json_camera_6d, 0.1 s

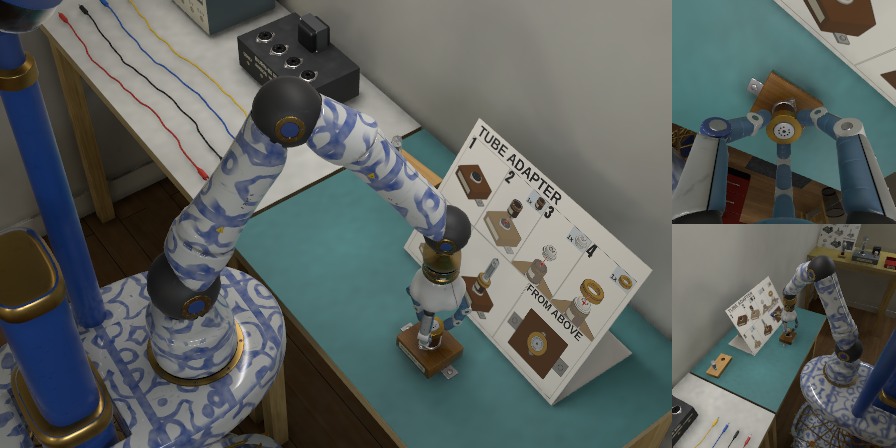R 166 173 1648, -1 66 75, 61 60 -52, 35, tips 0 -25 146, 21 12 146, -23 13 146. Base. Camera 1423, 0 -66 -75
{"arm": {"position": [0.166, 0.173, 1.648], "rotation": [0.793, -0.454, 0.407, 0.610, 0.601, -0.516], "gripper": 0.035, "thumb": [0.000, -0.025, 0.146], "index": [0.021, 0.012, 0.146], "middle": [-0.023, 0.013, 0.146]}, "base": [0.000, 0.000, 0.000]}

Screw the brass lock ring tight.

{"arm": {"position": [0.166, 0.174, 1.648], "rotation": [0.980, -0.140, 0.144, 0.200, 0.738, -0.645], "gripper": 0.020, "thumb": [0.000, -0.010, 0.139], "index": [0.003, 0.003, 0.137], "middle": [-0.003, 0.001, 0.135]}, "base": [0.000, 0.000, 0.000]}
